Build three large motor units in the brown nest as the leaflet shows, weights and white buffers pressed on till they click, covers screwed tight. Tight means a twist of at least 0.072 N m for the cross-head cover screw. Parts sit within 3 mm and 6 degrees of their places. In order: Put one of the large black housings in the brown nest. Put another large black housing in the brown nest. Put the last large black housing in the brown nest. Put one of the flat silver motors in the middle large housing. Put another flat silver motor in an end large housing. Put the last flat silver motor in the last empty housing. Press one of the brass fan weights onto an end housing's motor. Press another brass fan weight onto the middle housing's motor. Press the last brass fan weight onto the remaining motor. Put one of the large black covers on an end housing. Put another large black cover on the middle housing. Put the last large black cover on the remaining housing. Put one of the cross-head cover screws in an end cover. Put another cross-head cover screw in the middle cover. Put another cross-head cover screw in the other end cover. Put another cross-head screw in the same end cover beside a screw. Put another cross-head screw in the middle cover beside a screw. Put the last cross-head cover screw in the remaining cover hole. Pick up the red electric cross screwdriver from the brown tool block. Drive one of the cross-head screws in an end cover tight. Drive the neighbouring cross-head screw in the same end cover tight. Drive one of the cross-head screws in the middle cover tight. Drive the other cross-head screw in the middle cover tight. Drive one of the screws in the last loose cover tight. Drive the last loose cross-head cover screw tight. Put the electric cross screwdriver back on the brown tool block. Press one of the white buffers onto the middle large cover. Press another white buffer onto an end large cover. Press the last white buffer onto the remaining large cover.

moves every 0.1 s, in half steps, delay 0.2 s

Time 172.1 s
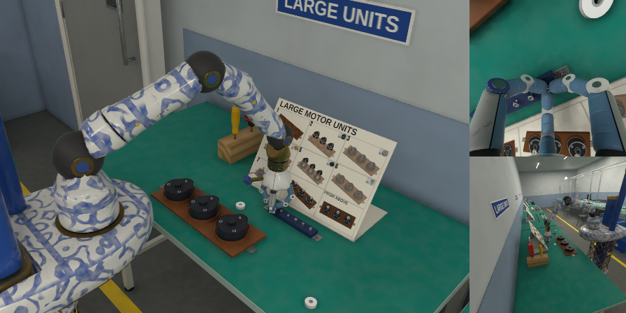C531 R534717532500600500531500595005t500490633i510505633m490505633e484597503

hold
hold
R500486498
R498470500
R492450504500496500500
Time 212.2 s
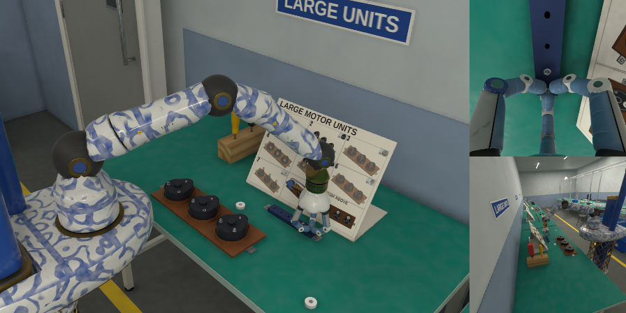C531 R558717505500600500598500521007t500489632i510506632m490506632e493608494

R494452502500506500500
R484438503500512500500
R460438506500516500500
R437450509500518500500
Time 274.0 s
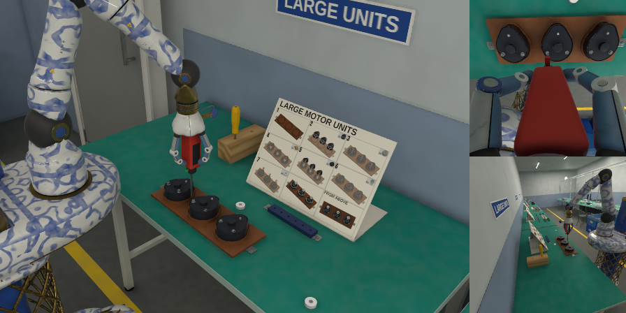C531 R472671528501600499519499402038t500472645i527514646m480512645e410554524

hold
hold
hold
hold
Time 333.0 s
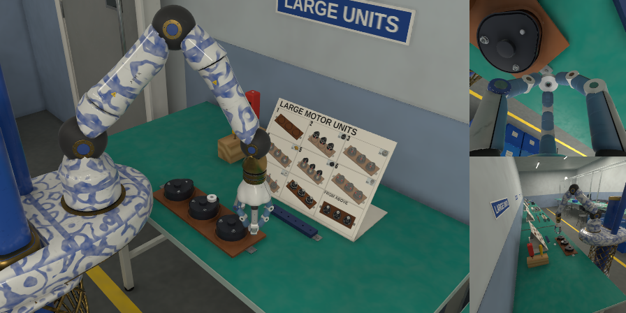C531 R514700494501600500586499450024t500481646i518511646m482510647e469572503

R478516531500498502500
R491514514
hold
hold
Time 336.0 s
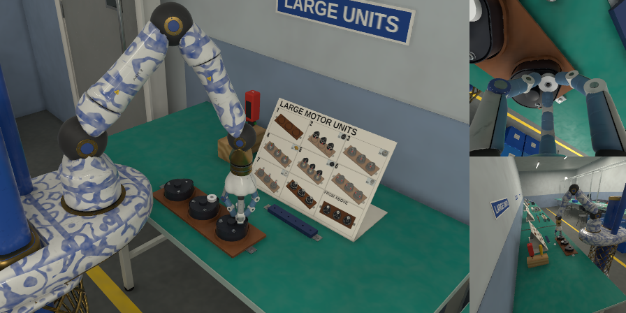C531 R507705508500600500587500450024t500481647i518510646m482510646e466572512

Rt500498500i502501500m498501500
Rt500497500i502501500m498502500
Rt500496500i503502500m497502500
Rt500496500m497502500
Rt500497500
hold
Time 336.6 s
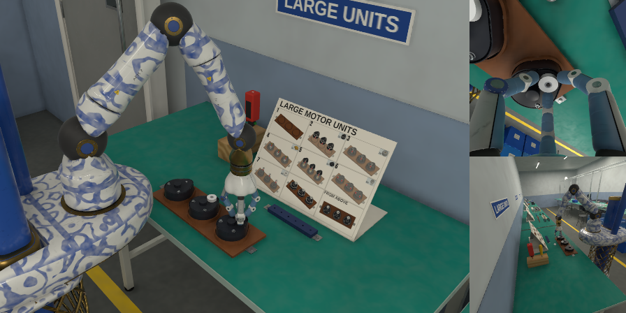C531 R507705508500600500587500450032t500476647i521512646m479512647e466572512

R500498500
R500488500
R500478500
R498482500
hold
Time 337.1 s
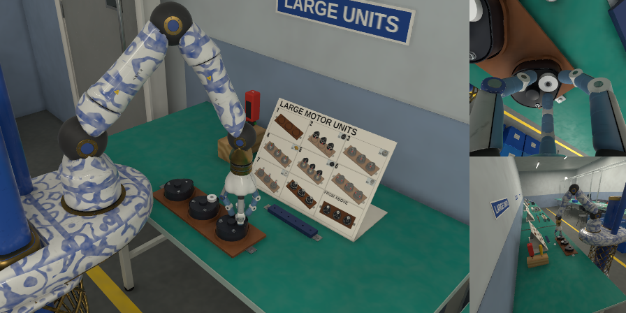C531 R507705508500600500587500450036t500474647i522513646m477513647e466571512

hold
Rt500503500i498499500m502499500
Rt500509500i493496500m507496500
Rt500512500i490494500m510494500
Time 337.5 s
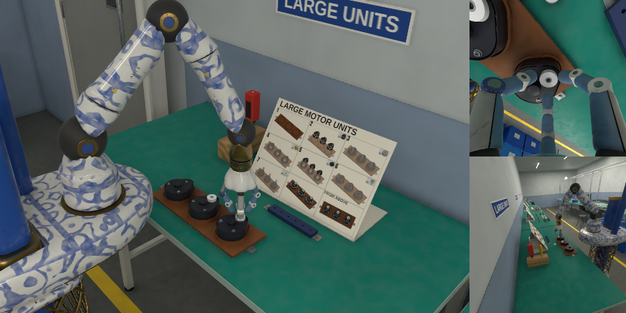C531 R507702508500600500587500450036t500474647i522513646m477513647e464570512

Rt500508500i492496500
Rt500503498i495497498m505497498
Rt500502500i498499500m502499500
Rt500502499i498499499m502499499
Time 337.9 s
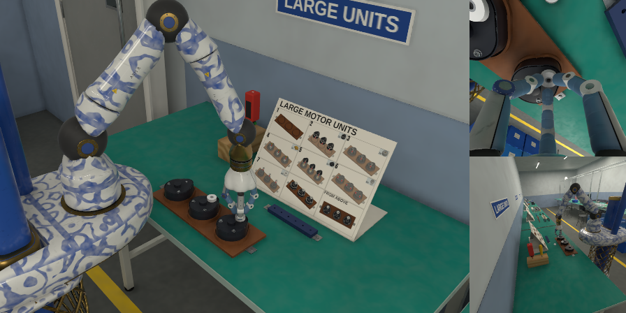C531 R507702508500600500587500450015t500485647i514508647m486508647e464570512

Rt500503500i497498499m503498499
Rt500501500i499499500m501499500
Ri499499500m501499500
Rt500501499i498499499m502499499
Rt500501500i500500501m501500500
Rt500502499i498499499m502499499
R500506500t500501500
R500510500t500499501i501500501m499501501
R502510500t500501500i498499500m501499500
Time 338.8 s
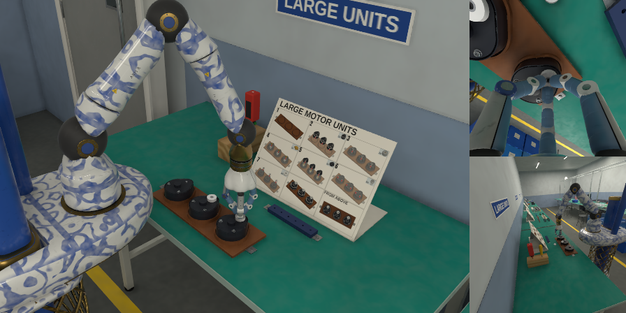C531 R507702508500600500587500450007t500489646i510506646m490506645e464570512

R502510500
R500512500
R500514500
Rm501500500
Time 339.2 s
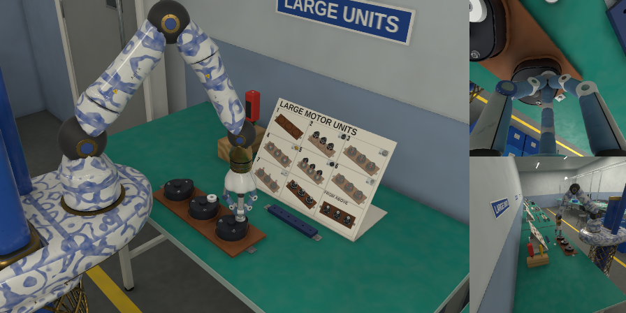C531 R507703508500600500587500450004t500489645i508505645m491505645e465571512

hold
hold
R500494498
R500474500
R500458510500496500500t500495501i504502501m496502501
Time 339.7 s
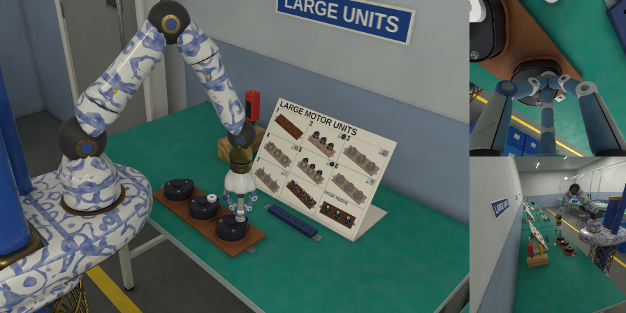C531 R507703508500600500587500450003t500490645i508505645m492505645e465571512

R499456522500488500500t500488501i511506501m489506501
R502476538500484500500t500483501i516509501m485509501
R504502550500486500500m487508501
R503520554500488500500
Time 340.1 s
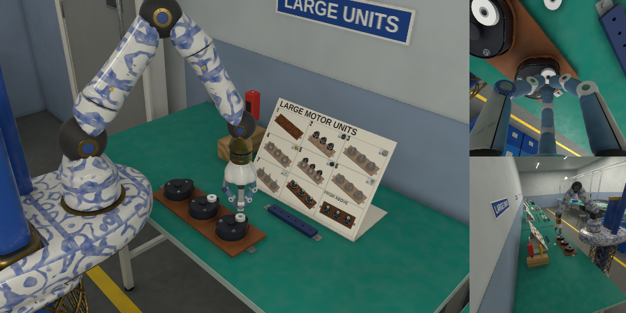C531 R507696511500600500589500454011t500485646i511507646m488507646e460567512

R503528554500488500500
R501532554500488500500t500499500
R501532552500490500500
R502532550500490500500
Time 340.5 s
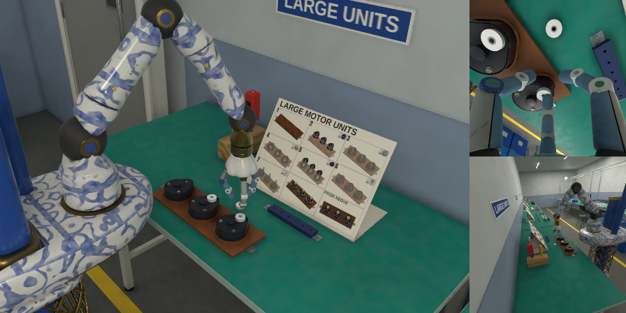C531 R508699522500600500593500463039t500472647i524514646m476514646e461570518

R502532550502490500500
R502530542502490500500i501500500
R501526530500492500500
R501516518
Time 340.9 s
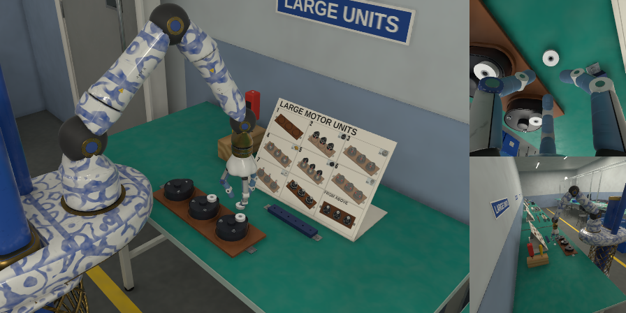C531 R508705532500600499595500469040t500472647i524514646m475514647e464576525

R500506506
hold
hold
hold
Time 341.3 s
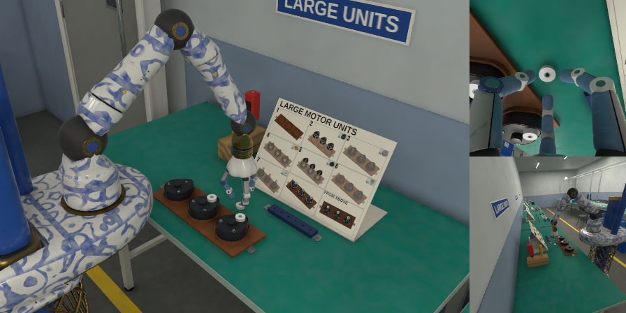C531 R509710537500600499596500474041t500472647i525514646m475514647e465579528

hold
hold
R502500498
hold
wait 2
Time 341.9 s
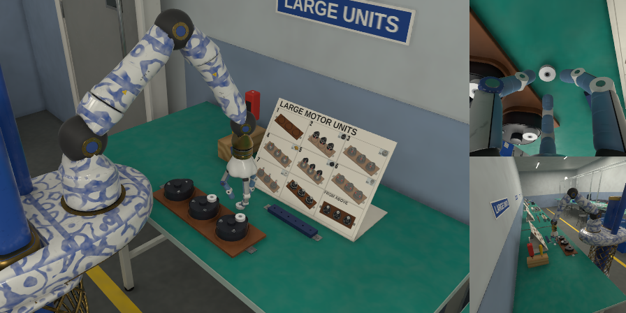C531 R509710537500600500596500474041t500472647i525514646m475514647e466579527

R498502500
R498506502
R498510502
R500512502
R500510500
R498510500
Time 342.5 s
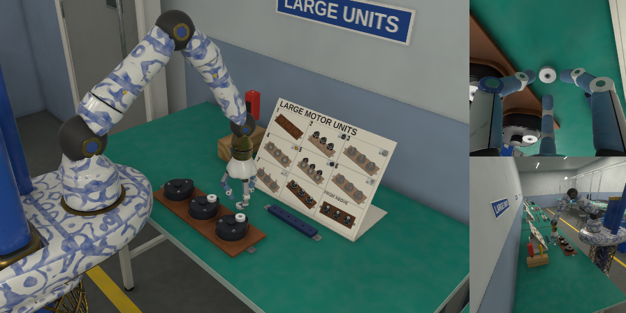C531 R509711537500600500596500474041t500472647i525514646m475514647e466580528

R498510502
R500512502
R500512500
R500510500
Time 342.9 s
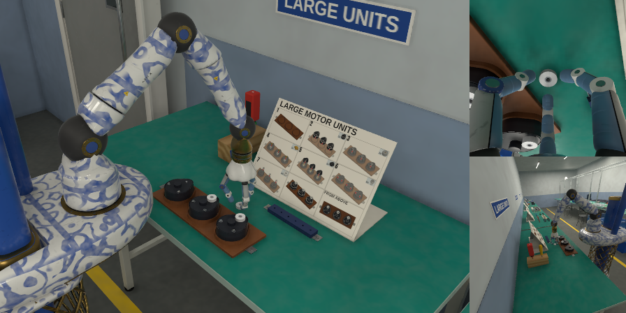C531 R508714538500600500596500474041t500472647i525514646m475514647e467582528

R500510500
R500512500
R500512500
R500500500
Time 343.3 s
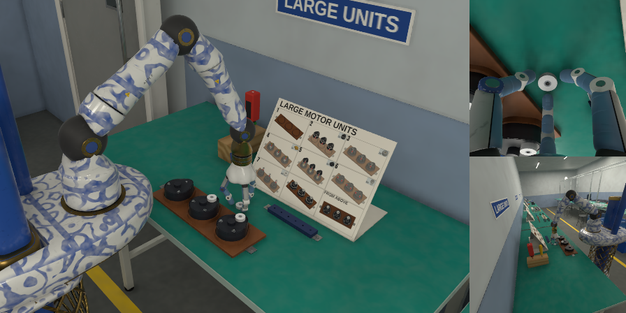C531 R508716538500600500596500474041t500472647i525514646m475514647e468583529

Ri500501501
hold
R498500498
hold
